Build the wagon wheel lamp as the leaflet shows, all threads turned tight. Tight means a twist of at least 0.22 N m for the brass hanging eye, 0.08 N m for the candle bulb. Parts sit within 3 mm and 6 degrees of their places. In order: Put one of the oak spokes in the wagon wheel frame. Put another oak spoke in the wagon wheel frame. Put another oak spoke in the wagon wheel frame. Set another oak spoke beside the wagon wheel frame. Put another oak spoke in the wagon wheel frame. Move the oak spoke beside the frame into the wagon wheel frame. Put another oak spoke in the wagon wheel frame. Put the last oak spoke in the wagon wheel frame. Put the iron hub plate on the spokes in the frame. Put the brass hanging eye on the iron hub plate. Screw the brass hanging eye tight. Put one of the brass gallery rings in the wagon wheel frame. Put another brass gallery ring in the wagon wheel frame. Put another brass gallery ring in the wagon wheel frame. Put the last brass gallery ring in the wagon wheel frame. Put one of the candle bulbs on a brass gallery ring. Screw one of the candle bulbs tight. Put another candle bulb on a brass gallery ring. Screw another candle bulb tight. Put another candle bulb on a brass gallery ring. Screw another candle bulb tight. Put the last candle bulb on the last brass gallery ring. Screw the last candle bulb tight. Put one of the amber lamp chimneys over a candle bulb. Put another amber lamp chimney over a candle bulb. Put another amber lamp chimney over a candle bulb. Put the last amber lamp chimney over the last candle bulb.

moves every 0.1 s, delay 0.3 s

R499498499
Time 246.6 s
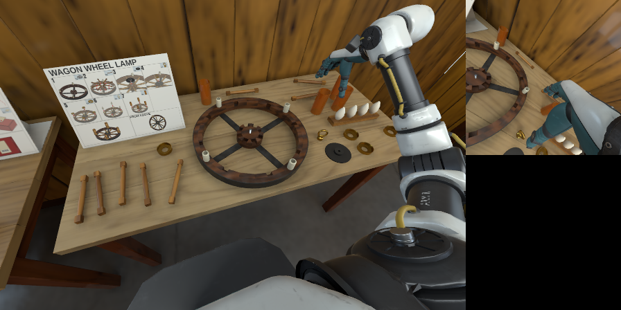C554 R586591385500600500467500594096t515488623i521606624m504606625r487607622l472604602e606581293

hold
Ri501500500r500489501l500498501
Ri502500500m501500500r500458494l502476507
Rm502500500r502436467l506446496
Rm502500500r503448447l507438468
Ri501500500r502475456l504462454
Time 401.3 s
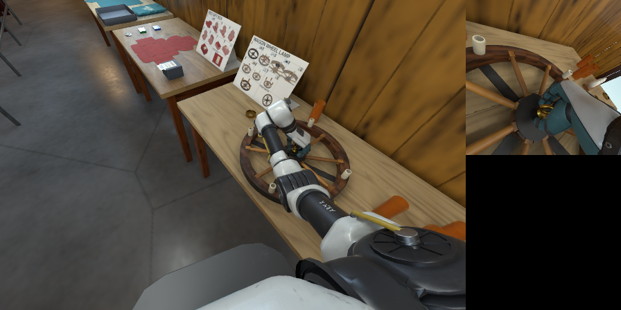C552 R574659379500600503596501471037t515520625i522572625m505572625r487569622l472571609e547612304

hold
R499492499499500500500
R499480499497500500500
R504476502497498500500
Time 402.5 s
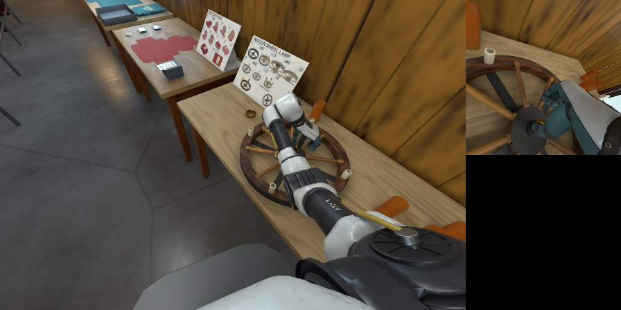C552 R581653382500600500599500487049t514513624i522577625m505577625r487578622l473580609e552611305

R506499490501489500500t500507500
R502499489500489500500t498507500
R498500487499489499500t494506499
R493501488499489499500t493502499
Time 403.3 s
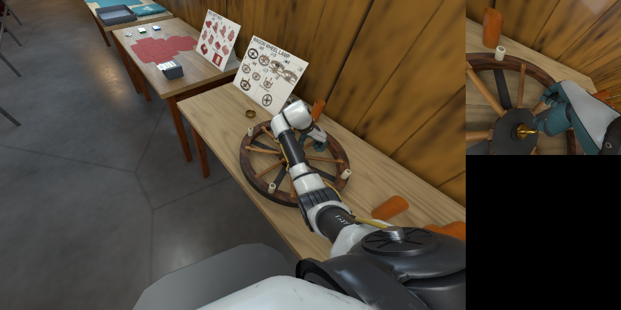C552 R584652377500600500598500518038t515524623i522577625m505577625r487578622l473580609e561619293

R485500505500489500500t502492501
R487500508500489500500t503492501
R489499511500489500500t505493501
R492498513501490500500t506495501
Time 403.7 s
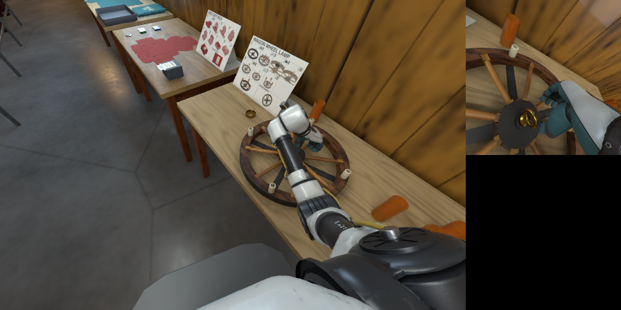C552 R579653377500600500595500533043t510519624i522577625m505577625r487578622l473580609e560621290

R495498514501490500500t506497500
R499498513500490500500t506500500m499500500
R503498513500489500500t505503500
R506498511501489500500t504505500
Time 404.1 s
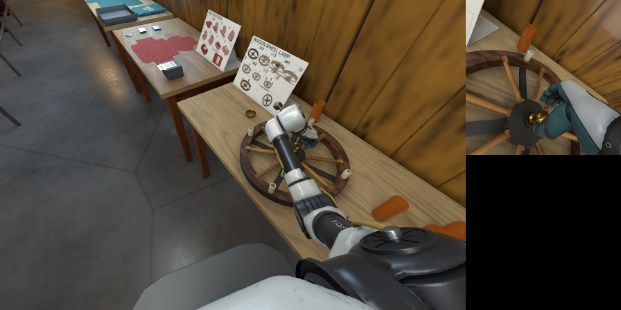C552 R576653382500600500589500546051t513511625i522577625m505577625r487578622l473580609e559621292

R508498508501490500500t503506500
R509498505500490500500t502508500
R509498502500490500500t501509500
R509498499500490500500t500509499
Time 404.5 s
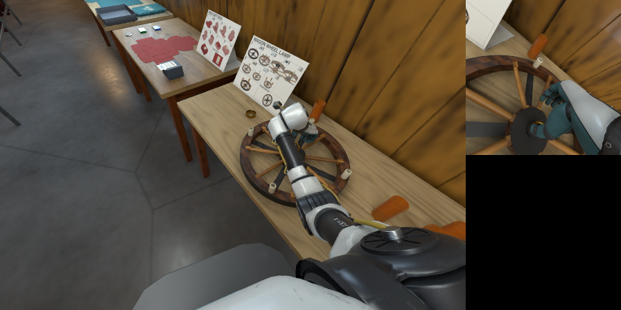C552 R577653387500600500582500558052t517510625i522577625m504577625r487578622l473580609e561620293

R509498495500490500500t498509499
R507498492500489500500
R505499488500489500500t494504500
R502501486500489500500t492500500
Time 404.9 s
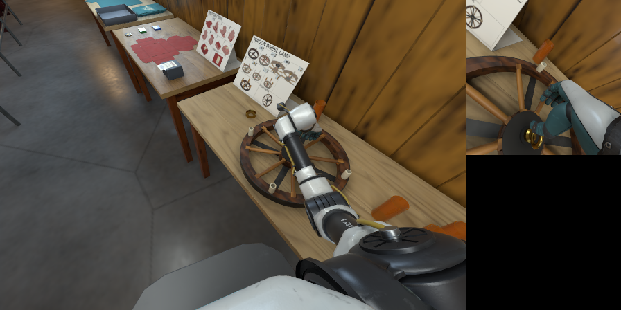C552 R581653388500600500571500570044t521517624i522577625m504577625r487578622l473580609e568619290

R498502485500489500500t491496500
R493502486500489500500t493493500
R489501489500489500500t496491500
R486499493500489500500t499491501
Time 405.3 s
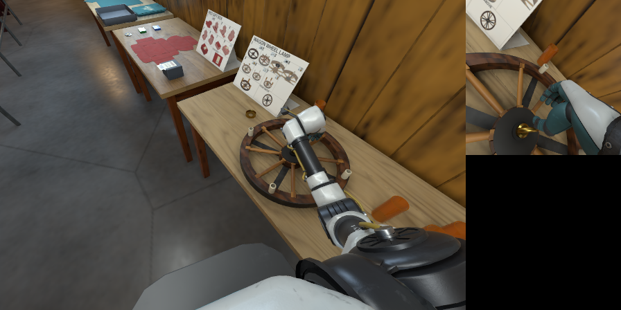C552 R582652384500600500560500580037t515525624i522577625m504577625r487578622l473580609e574620285

R484499496500489500500t501492501
R484499499500489500500t503493501
R485499502500490500500t504494501
R486499506500490500500t506496501
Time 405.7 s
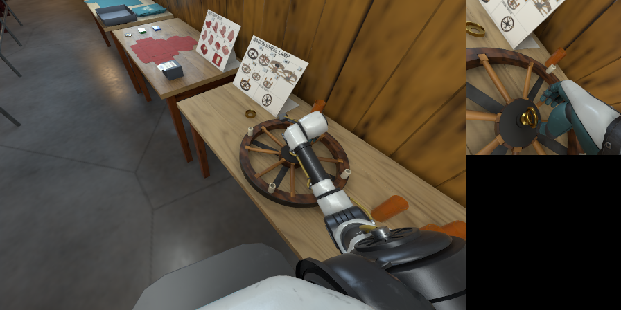C552 R578653382500600500549500587043t510519624i522577625m504577625r487578622l473580609e576621282

R487499509500490500500
R490498508501492500500t506501500
R495497505501495500500t505504500
Rt505505500
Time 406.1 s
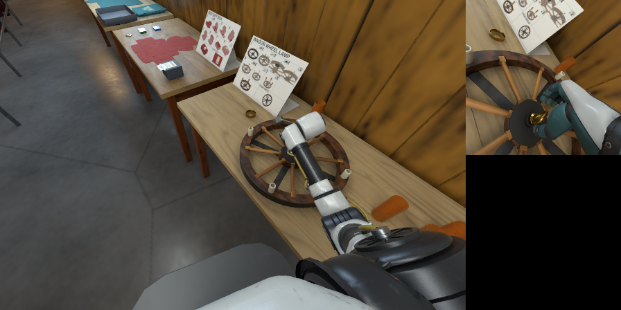C552 R572653383500600499534501594051t512511625i522577625m504577625r487578622l473580609e574622282

R500498500t503507500
Rt502507499
Rt501508499
Rt500507499
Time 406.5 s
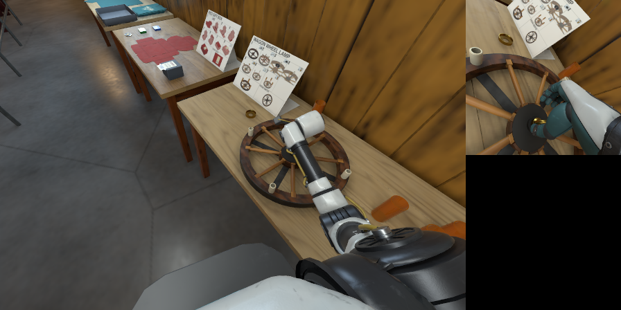C552 R571653385500600500530500596051t517511625i522577625m504577625r487578622l473580609e574621283

R499498503500498500500t499507499
R498498508500493500500t499506500
R499498511500490500500t498506500
R501498511500489500500t498506500
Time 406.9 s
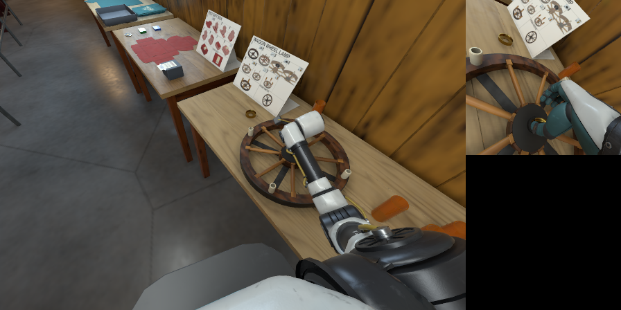C552 R571653385500600500529500596047t517515624i522577625m504577625r487578622l473580609e574621283

R503498509500490500500
R506498507500490500500t498505499
R508498504500489500500
R509499501500489500500
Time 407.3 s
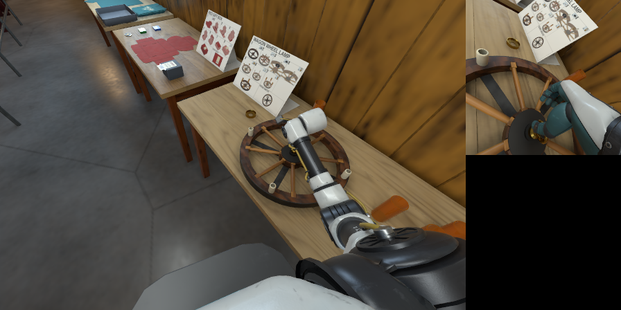C552 R571653389500600500517500599045t517517625i522577625m504577625r487578622l473580609e575620286

R510500496500489500500t495500500
R509501492500489500500t495498500
R507501488500489500500t494495500
R504501486500489500500t495493501
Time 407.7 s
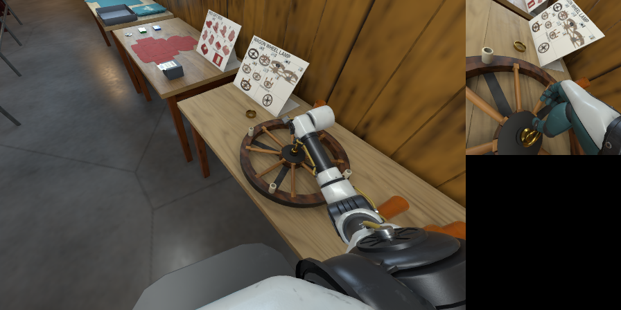C552 R575652391500600500501500600039t518523624i522577625m504577625r487578622l473580609e580616287

R499501484500489500500t497491501
R495500484500489500500t500492501
R492499486500489500500t502493501
R489499488500489500500t504493500
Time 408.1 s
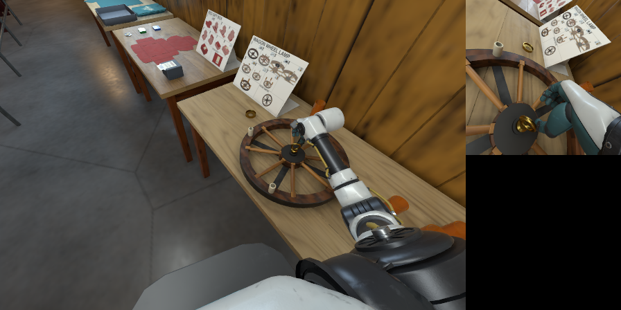C552 R576653387500600500486500599042t510520624i522577625m504577625r487578622l473580609e587614283

R487498491500490500500t505495500
R486498493500490500500t506496500
R484498497500490500500t506499500
R484499500500489501500t505501501
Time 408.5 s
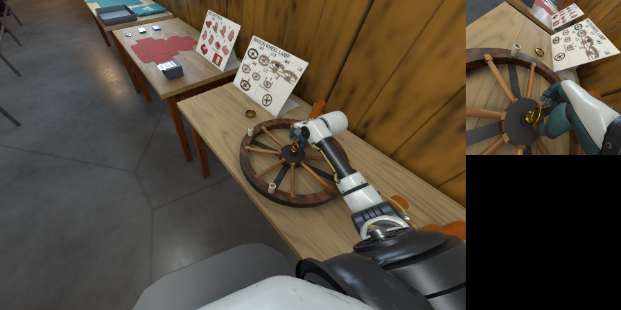C552 R573653383500600500472500596047t511514624i522577625m504577625r487578622l473580609e590613281

R485498504500489501500t505504501
R487498506500490500500t503506500
R490498508500490500500t502507500
R493499510500490500500t501508500
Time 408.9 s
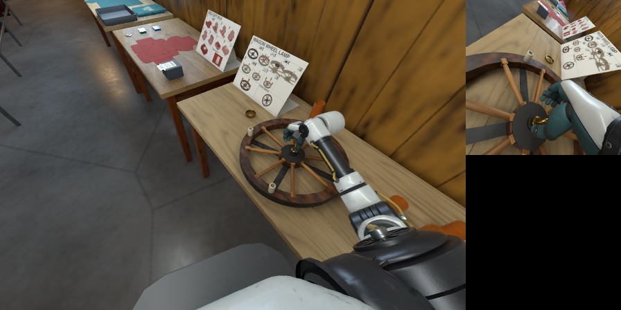C552 R567653382500600500457500590053t516509625i522577625m504577625r487578622l473580609e588614282

R497498511501489500500t500508500
R500498509500489500500
R504498507500489500500t498507499
R507498506500490500500t496505499
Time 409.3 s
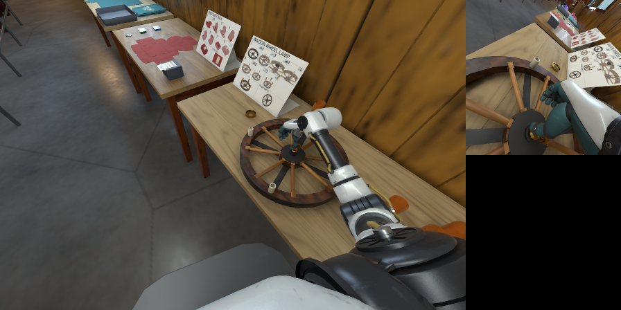C552 R564653386500600500444500583048t518514625i522577625m504577625r487578622l473580609e584613288

R510499503500490499500
R512500500500489499500t493499499
R512501495500489500500t493496500
R512501491500489500500t494494500
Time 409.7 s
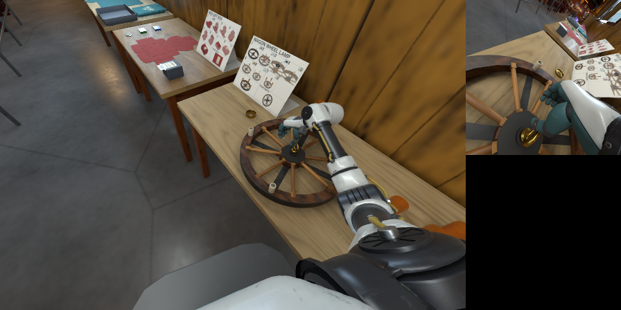C552 R566653389500600500434500575040t520522624i522577625m504577625r487578622l473580609e584611292

R509501487500489500500t496492501
R506500485500489500500t498491501
R502499483500490500500t501492501
R499499483500490500500t503493500
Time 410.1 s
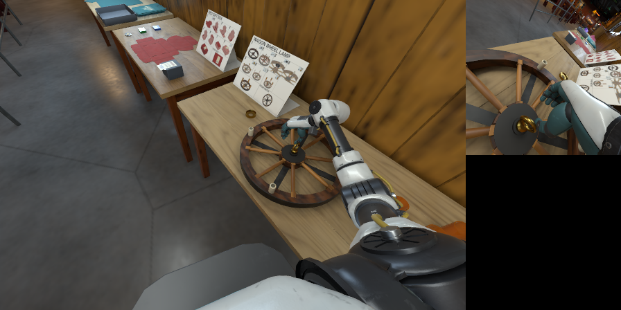C552 R570653387500600500422500563040t511521623i522577625m504577625r487578622l473580609e586607293

R496498485500492500500t504494500
R493499487t506496500
R491498490t506498501
R489498492t506501501
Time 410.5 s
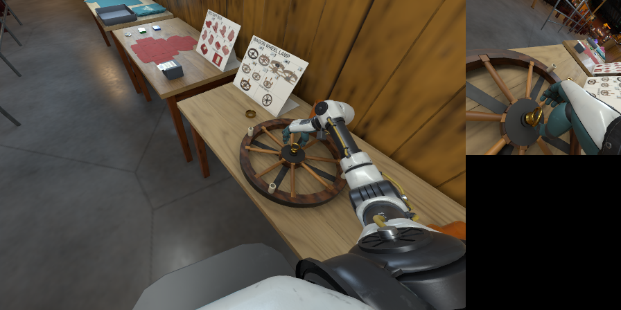C552 R570653381500600500414500552048t510514624i522577625m504577625r487578622l473580609e590606291

R487498496t505503501
R487498500t505506500
R496499499t504507500
R509500495t502508500
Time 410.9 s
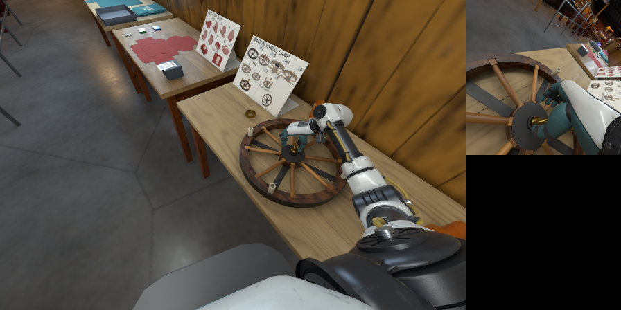C552 R566653378500600500414500551052t515510625i522577625m504577625r487578622l473580609e590608289

R517502492t500507500
R517502493t498503500
R511501496t497500500
R505499498t498499500
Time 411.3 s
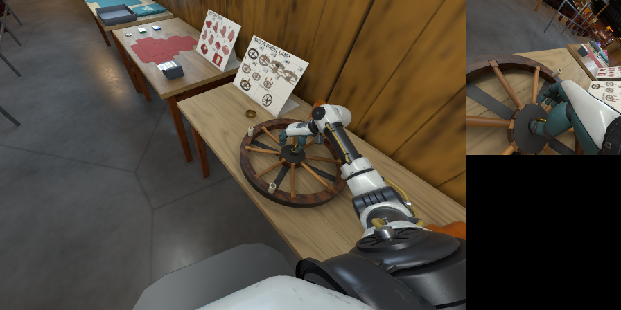C552 R568654377500600500414500551046t518516625i522577625m504577625r487578622l473580609e591608288

hold
Rt499499500
hold
Rt499506500i499495500m500495500r500495500l500496500
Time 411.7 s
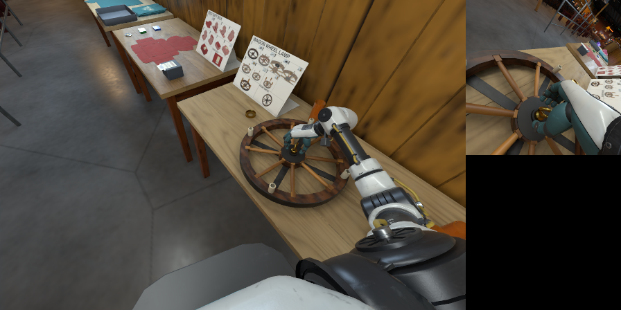C552 R571655376500600500414500551045t516517625i522577625m504577625r487578622l473580609e595606287

Rt500506500
Ri500495500m500495500r500494500l500496500
Rt500505500i500495500m500495500r500494500l500496500
Rt500505500i500495500m500495500r500494500l500496500
Rt500505500i500495500m500495500r500494500l500496500
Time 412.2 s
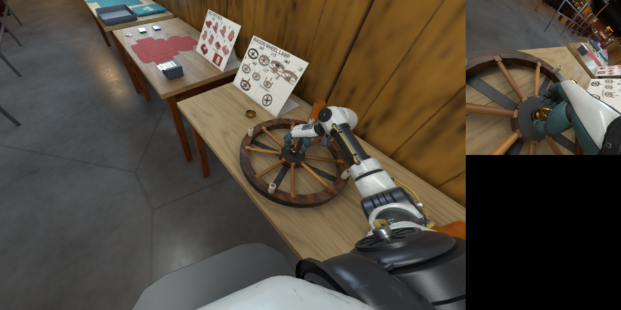C552 R571655376500600500414500551036t515522625i521573625m504573625r487574622l472577609e595606287

Rt500505499i500495500m500495500r500494500l500495500
Rt500505499i500495500m500495500r500494500l500495500
Rt500505500i500495500m500495500r500494500l500495500
Ri500495500m500495500r500494500l500495500
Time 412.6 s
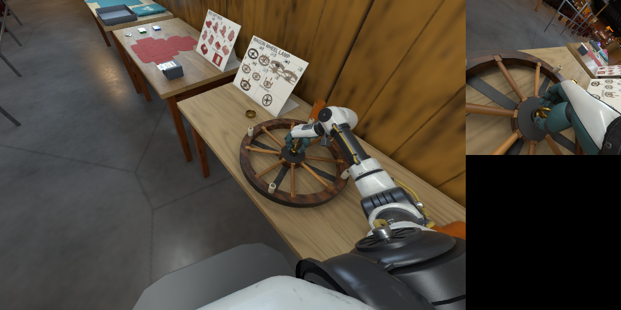C552 R571655376500600500414500551025t515527625i521567625m504567625r487567622l472572609e595606287

Rt500503500i500495500m500495500r500494500l500494500
Rt500504500i500495500m500495500r500494500l500494500
Rt500505500i500495500m500495500r500494499l500494500
Ri500495500m500495500r500494499l500494500
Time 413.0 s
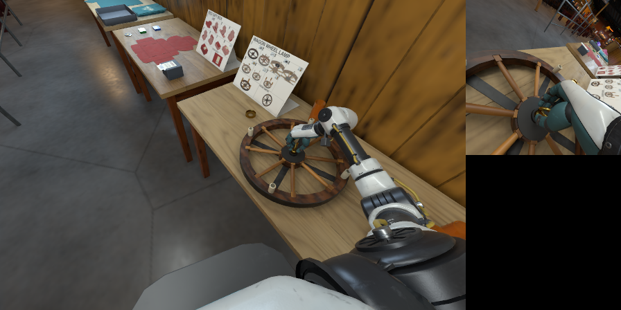C552 R571655376500600500414500551014t515532625i521561625m504561625r487559622l472566609e595606287

Rt500505500i500499500m500495500r500499499l500494500
Rm500495500l500494500
Rt500507497i500495498m500499499r501497499l501495500
Rt501514495i499490497m501498498r501497499
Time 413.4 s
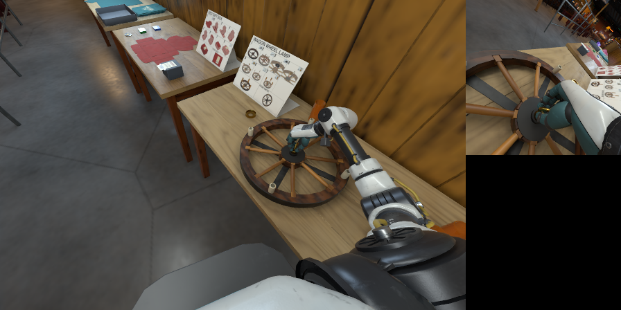C552 R571655376500600500414500551004t515536625i521556626m504555625r487554622l472558610e595606287

Rt502520491i499486495m501496496r501496498
Rm501495497r501495498
R499498499500503500500t503519492i499486495m500494497r500496498l500499500
R499498499500510500500r500497499
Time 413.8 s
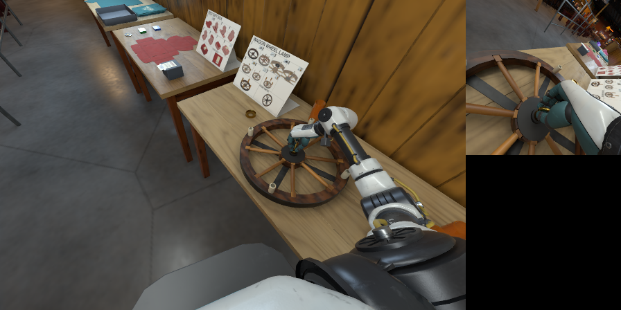C552 R571655376500600500414500551001t515539624i521556626m504553625r488555622l473552610e595606287

R498498499500518500500
R498498500500527499500i499486494
R498499501500535499500
R498499502500538500500
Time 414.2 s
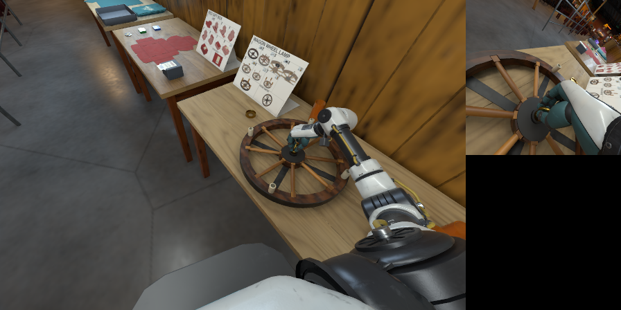C552 R571655376500600500417500556000t515540624i521556626m504553625r487554621l473551610e595606285

R498499502500539500500
R498499502500539500500
R498499502500539500500
R499499502500539499500
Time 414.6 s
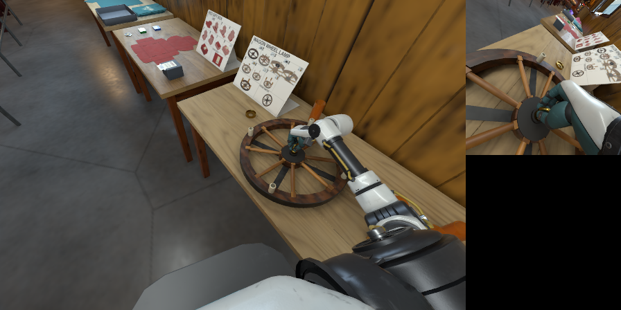C552 R571655377500600500448500585000t515539624i522555626m504553625r487555622l473551610e596610279

R499499502500536499500
R500499501500531500500
R500499501500523500500
R500499500500515500500t506521492i499490496r501493497
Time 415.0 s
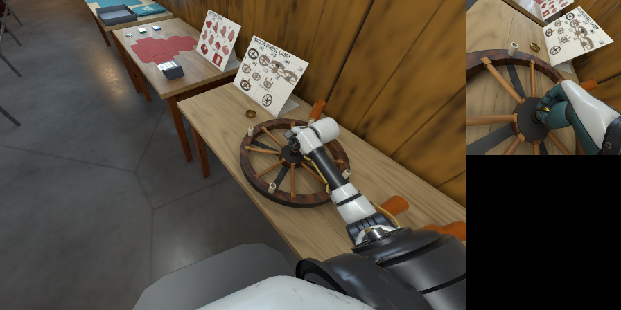C552 R570655379500600500504500600000t514539624i522555625m504554625r487556622l473551610e582621277

R500499499500510500500
R500499499500508500500
R500499499500507500500
R499498499500498500500t508523491i499493497m501494497
